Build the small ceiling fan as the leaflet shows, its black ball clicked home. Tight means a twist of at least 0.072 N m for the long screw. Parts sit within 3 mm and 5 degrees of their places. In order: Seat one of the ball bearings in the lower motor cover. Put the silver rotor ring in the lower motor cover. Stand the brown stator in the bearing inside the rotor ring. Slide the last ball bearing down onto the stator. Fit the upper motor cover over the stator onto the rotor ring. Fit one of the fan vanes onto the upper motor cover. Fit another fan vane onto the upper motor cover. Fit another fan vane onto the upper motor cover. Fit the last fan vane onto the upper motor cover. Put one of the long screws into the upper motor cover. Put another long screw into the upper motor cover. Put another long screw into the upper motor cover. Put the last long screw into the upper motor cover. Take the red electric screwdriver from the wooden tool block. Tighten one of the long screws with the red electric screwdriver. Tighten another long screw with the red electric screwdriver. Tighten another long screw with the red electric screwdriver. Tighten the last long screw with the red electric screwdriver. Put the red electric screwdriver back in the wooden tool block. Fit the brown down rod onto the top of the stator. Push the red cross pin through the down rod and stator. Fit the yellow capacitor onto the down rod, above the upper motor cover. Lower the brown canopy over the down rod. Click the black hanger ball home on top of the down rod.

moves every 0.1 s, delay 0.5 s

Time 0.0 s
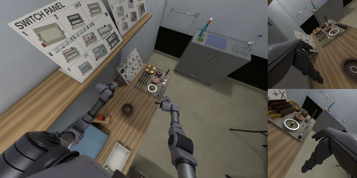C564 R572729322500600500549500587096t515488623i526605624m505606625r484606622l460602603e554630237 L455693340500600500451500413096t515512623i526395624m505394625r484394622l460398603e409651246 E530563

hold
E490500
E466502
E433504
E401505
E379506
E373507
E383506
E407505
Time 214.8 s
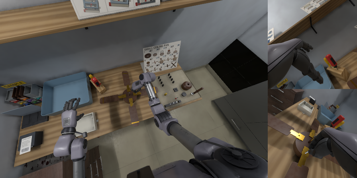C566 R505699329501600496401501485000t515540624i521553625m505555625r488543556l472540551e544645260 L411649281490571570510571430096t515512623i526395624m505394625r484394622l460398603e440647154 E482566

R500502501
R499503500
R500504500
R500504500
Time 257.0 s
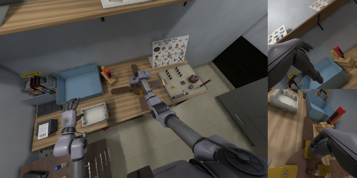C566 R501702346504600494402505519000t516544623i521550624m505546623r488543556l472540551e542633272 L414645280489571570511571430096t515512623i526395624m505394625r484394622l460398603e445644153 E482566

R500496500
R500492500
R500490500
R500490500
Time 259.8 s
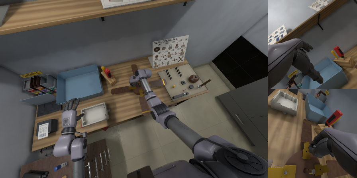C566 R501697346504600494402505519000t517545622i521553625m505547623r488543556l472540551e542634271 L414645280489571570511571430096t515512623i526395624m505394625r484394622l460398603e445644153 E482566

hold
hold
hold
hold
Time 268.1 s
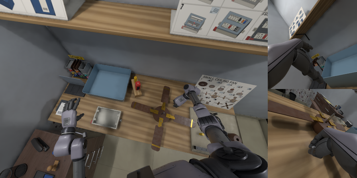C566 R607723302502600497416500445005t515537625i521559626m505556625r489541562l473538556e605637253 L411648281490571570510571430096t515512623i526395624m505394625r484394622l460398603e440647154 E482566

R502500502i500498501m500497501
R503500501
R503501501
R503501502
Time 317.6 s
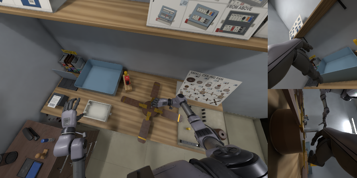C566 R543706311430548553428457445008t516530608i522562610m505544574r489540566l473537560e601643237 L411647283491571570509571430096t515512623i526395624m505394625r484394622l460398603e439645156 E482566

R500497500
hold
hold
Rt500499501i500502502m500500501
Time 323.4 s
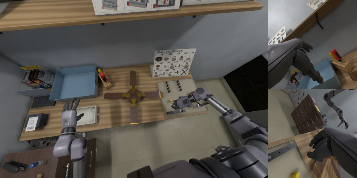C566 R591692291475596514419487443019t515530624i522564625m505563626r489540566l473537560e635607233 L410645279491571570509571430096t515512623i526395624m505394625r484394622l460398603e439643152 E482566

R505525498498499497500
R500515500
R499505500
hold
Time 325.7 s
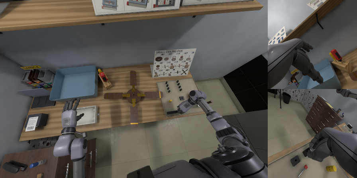C566 R611713284502600497421500439019t515530624i522564625m505563625r489540566l473537560e620627234 L410645279491571570509571430096t515512623i526395624m505394625r484394622l460398603e439643152 E482566

Rt500504501i499494500m500494500
Rt500503501i499494500m500494500
Rt500504500i499494500m500494500
Rt500506500i499494500m500494500
hold
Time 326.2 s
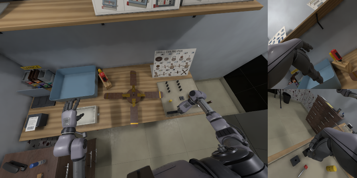C566 R611713284502600497421500439014t515532624i522561626m505560626r489540566l473537560e620627233 L410645279491571570509571430096t515512623i526395624m505394625r484394622l460398603e439643152 E482566

Rt500506498i500497498m500498498l500500499
Rt501510496i500495497m500497497r500500497l500500497
hold
R500500500m500496498r500500497
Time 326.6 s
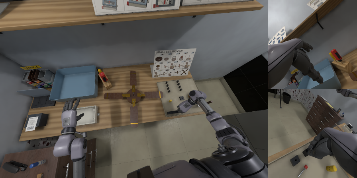C566 R611713284502600497421500439003t515536625i521554626m505554626r489540566l473537560e620627233 L410645279491571570509571430096t515512623i526395624m505394625r484394622l460398603e439643152 E482566

Rr500500497l500500498
Rl500500498
Rt500507498r500500497l500500498
R500499500r500500497l500500498
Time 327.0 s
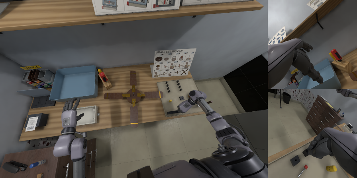C566 R611713284502600497421500439000t515538625i521553625m505553625r489540564l473538558e620626233 L410645279491571570509571430096t515512623i526395624m505394625r484394622l460398603e439643152 E482566

R500495500
R500490500r500501497l500501498
R501488500
R501489500
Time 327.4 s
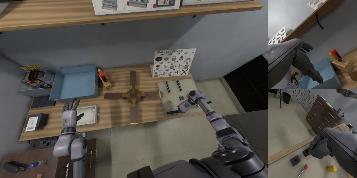C566 R611713284502600497421500439000t516538624i521553625m505553625r489540561l473538555e620626233 L410645279491571570509571430096t515512623i526395624m505394625r484394622l460398603e439643152 E482566

R500494500t500508497r500501499l500501498
hold
hold
R500490500
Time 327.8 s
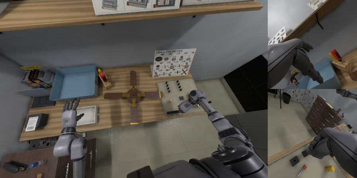C566 R611710284502600497421500439000t515538624i521553625m505553625r488541557l473538553e622625233 L410645279491571570509571430096t515512623i526395624m505394625r484394622l460398603e439643152 E482566

R499478500500501500500
R495469504500502500500
R487466508500503500500
R476467514500506501500
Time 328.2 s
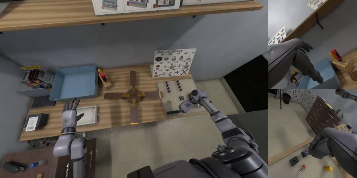C566 R611708284502600497421500439000t515538624i521553625m505553625r488542556l472539551e624622233 L410645279491571570509571430096t515512623i526395624m505394625r484394622l460398603e439643152 E482566

R467470519500508501500
R463472522500509501500
R462472522500510501500
R465474521500509500500
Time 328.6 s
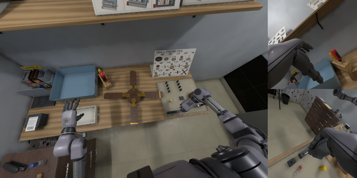C566 R609698285503600497420500440000t515538624i521553625m505553625r488542556l472539551e630615233 L410645279491571570509571430096t515512623i526395624m505394625r484394622l460398603e439643152 E482566

R467476520500508500500
R473480516500507501500
R482486511500505501500
R491493506
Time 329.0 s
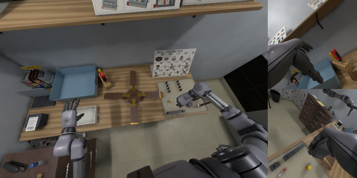C566 R595685293502600497413500450000t515538624i521553625m505553625r488542556l472539551e633609237 L410645279491571570509571430096t515512623i526395624m505394625r484394622l460398603e439643152 E482566

R496498502500501500500m500495497r500501500l500501500
hold
hold
B500500501
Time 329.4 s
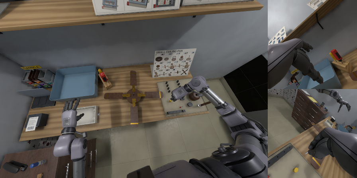C566 R582675301501600497408500460000t515538624i521553625m505553625r488542556l472539551e630613240 L410645279491571570509571430096t515512623i526395624m505394625r484394622l460398603e439643152 E482566

B500500508
B500500521
R500500500 B500500535
B500500549
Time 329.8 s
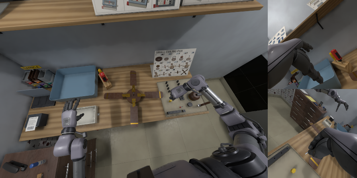C566 R581674302501600497408500462000t515538624i521553625m505553625r488543556l472540551e629614241 L410645279491571570509571430096t515512623i526395624m505394625r484394622l460398603e439643152 E482566

B500500560
B500500567
B499500571
B499500573
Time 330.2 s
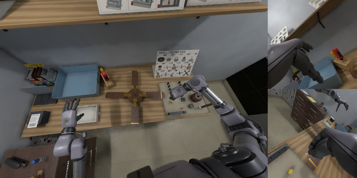C566 R576674310501600497408500460000t515538624i521553625m505553625r488543556l472540551e626614250 L406645284489571570511571430096t515512623i526395624m505394625r484394622l460398603e437644159 E482566

B500500570
B500500566
B500501558
B500501546
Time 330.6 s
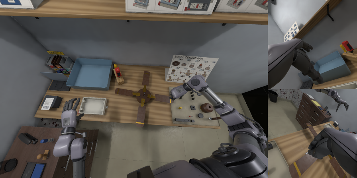C566 R574675314502600497409500459000t515538624i521553625m505553625r488543556l472540551e625615251 L404646285489571570512571430096t515512623i526395624m505394625r484394622l460398603e435644161 E482566

B500500532
B499500518
hold
hold
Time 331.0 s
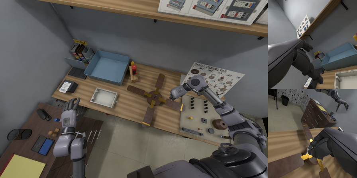C566 R577673307502600497408500460000t515538624i521553625m505553625r488543556l472540551e627613245 L407644281490571570511571430096t515512623i526395624m505394625r484394622l460398603e437642156 E482566

hold
hold
hold
R491500505500502500500
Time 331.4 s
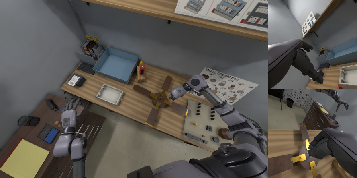C566 R580677306502600497408500461000t515538624i521553625m505553625r488543556l472540551e628618246 L410649282491571570510571430096t515512623i526395624m505394625r484394622l460398603e439647155 E482566

R481500511500504500500
R471500517500507500500
R465501521500509500500
R461504523500509500500
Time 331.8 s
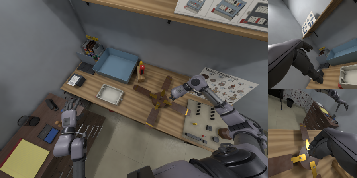C566 R584674306501600497408500461000t515538624i521553625m505553625r488543556l472540551e632614246 L414645282490571570510571430096t515512623i526395624m505394625r484394622l460398603e443643155 E482566

R460508524500509500500
R463516522501509500500
R468525518501508499500
R477533512501505499500
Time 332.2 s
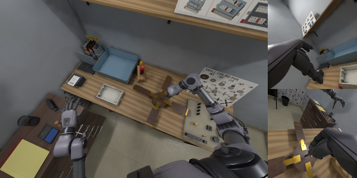C566 R575674311501600496405500469000t515538624i521553625m505553625r488543556l472540551e625622247 L414645282490571570510571430096t515512623i526395624m505394625r484394622l460398603e443643155 E482566

R486536508501503500500
R495531504
R499523501
R500512500
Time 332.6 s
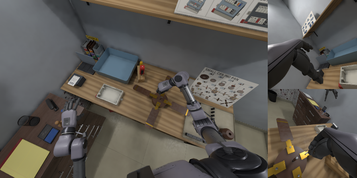C566 R555683321500600496402499482000t515538624i521553625m505553625r488543556l472540551e599641252 L410649282490571570510571430096t515512623i526395624m505394625r484394622l460398603e439647156 E482566

hold
hold
hold
hold
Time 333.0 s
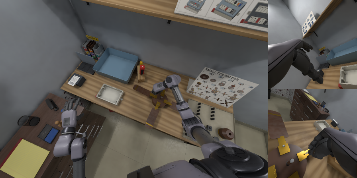C566 R553693324500600496401499486000t515538624i521553625m505553625r488543556l472540551e589642254 L414645282490571570510571430096t515512623i526395624m505394625r484394622l460398603e443643156 E482566

hold
R501500500
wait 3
R499500499
R498501498
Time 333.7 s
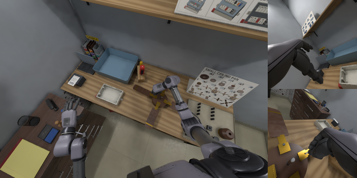C566 R553695324500600497401500486000t515538624i521553625m505553625r488543556l472540551e588643253 L414645282490571570510571430096t515512623i526395624m505394625r484394622l460398603e443643155 E482566

R498502498499500499500
R499502500
R500502501500500500500
R500503500
R500504499
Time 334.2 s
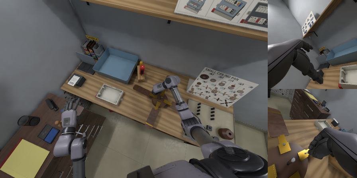C566 R553695324500600497401500486000t515538624i521553625m505553625r488543556l472540551e588643253 L414645282490571570510571430096t515512623i526395624m505394625r484394622l460398603e443643155 E482566

R500505500
R501505500
R500499499
R500497499
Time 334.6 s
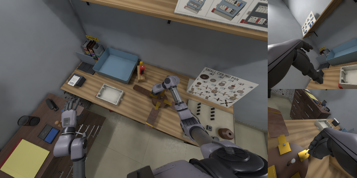C566 R553696324501600496401500486000t515538624i521553625m505553625r488543556l472540551e587643253 L414645282490571570510571430096t515512623i526395624m505394625r484394622l460398603e443643155 E482566

Rm500498500
hold
hold
hold
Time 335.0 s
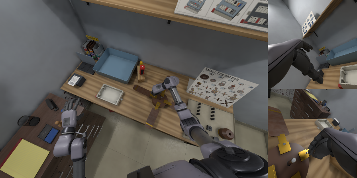C566 R553697323501600496401500486000t515540623i521551624m505551624r488543556l472540551e586643253 L414645282490571570510571430096t515512623i526395624m505394625r484394622l460398603e443643155 E482566

R503503503
R506506506
hold
hold
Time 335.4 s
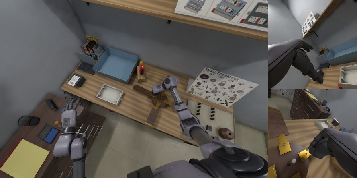C566 R553697323501600496401500486000t515543622i521550624m505550624r488543556l472540551e587643253 L414645282490571570510571430096t515512623i526395624m505394625r484394622l460398603e443643155 E482566

R500501499
hold
hold
hold
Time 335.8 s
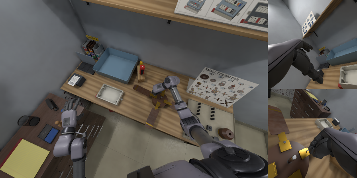C566 R554698325501600496401500486000t515543622i521550624m505550624r488543556l472540551e587643254 L414645282490571570510571430096t515512623i526395624m505394625r484394622l460398603e443643155 E482566

R499500500
hold
hold
hold
R500500499503501500500
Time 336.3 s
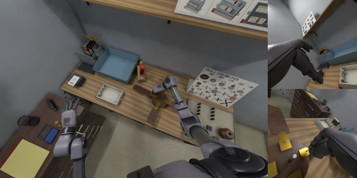C566 R554698325501600496401500486000t515543622i521550624m505550624r488543556l472540551e587643254 L414645282490571570510571430096t515512623i526395624m505394625r484394622l460398603e443643155 E482566

R500501497508500500500
R501501496508500500500
R500501497505500500500
hold
hold
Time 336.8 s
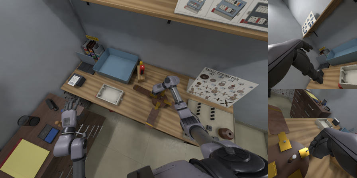C566 R554698325501600496401500486000t515543622i521550624m505550624r488543556l472540551e587643254 L414645282490571570510571430096t515512623i526395624m505394625r484394622l460398603e443643155 E482566

R500501500
R500503500
R500504500
R500504500
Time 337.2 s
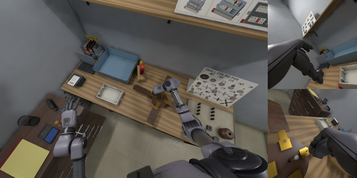C566 R554698324501600506401502486000t515543622i521550624m505550624r488543556l472540551e589644249 L414645282491571570510571430096t515512623i526395624m505394625r484394622l460398603e443643155 E482566

R500504500
R500504501
R500504500
R500502500
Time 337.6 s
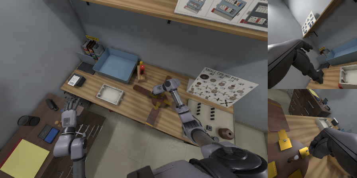C566 R554699324501600506401502486000t515543622i521550624m505550624r488543556l472540551e589644249 L414645282490571570510571430096t515512623i526395624m505394625r484394622l460398603e443643155 E482566

hold
hold
R501502500
R501504500500500499500
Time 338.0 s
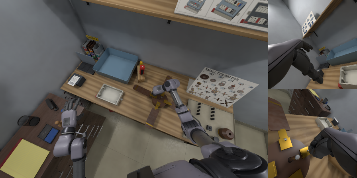C566 R554701324501600506401502486000t515543622i521550624m505550624r488543556l472540551e588644249 L414645282490571570510571430096t515512623i526395624m505394625r484394622l460398603e443643155 E482566

R501506500
R500506500
R500505500
R500504500
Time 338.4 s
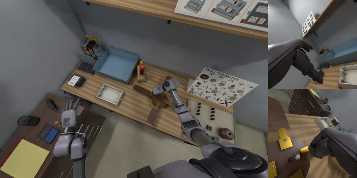C566 R554702324501600506401502486000t515543622i521550624m505550624r488543556l472540551e588644249 L414645282490571570510571430096t515512623i526395624m505394625r484394622l460398603e443643155 E482566

hold
hold
hold
Rt500501500i500501500m500501500
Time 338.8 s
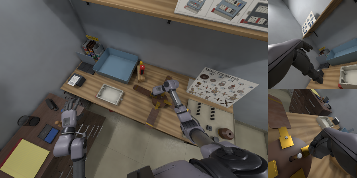C566 R555704324502600506401502486000t515543622i521550624m505550624r488543556l472540551e587644249 L414645282490571570510571430096t515512623i526395624m505394625r484394622l460398603e443643155 E482566

Rt500493501i501508501m500508501r500498504l500499503
Rt500485502i501513501m500515501r500497507l501498507
Rt500482502i502516501m500517501r500499506l500499506
Ri501515500m500514500r500499506l500499505
Ri501508500m500507500r500500504l500499503
